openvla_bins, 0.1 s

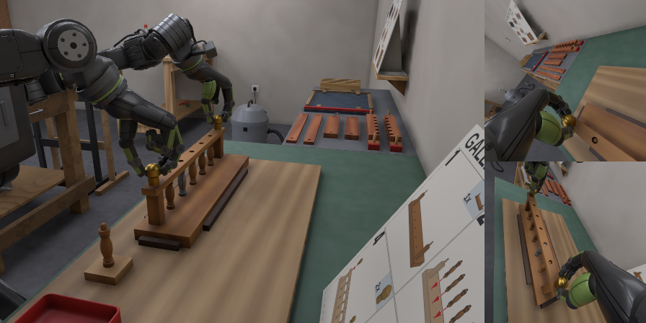R -147 9 650, 0 94 35, 87 -18 46, 19, tips 16 29 124, 24 63 125, 6 64 125, -10 42 56, -22 42 51. L -60 -106 957, 0 94 35, -72 25 -65, 19, tips 15 -30 124, 24 -64 125, 6 -64 125, -10 -43 56, -22 -42 51. Base. Camera 1243, 0 -93 -36

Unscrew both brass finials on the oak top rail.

128 128 128 128 142 134 16 128 124 128 128 131 128 128 130 128 128 128 128 128 128 128 128 128 128 128 142 133 16 128 133 129 128 125 128 128 125 129 128 128 128 128 128 128 128 128 128
